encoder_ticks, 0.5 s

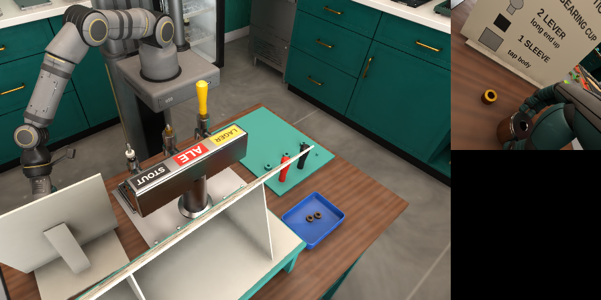R joints 70 61 -2 74 61 29 -92, 315 -504 25, 0 0 -100, 87 -50 0, 43, tips 13 11 105, 20 67 105, 5 66 105. Torso joints 553. Base. Camera 968 -458 747, -54 46 -71, 63 77 2
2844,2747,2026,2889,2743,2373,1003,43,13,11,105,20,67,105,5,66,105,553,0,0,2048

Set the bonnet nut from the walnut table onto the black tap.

2845,2741,2029,2899,2748,2366,1000,28,13,14,105,20,56,105,5,56,105,553,0,0,2048
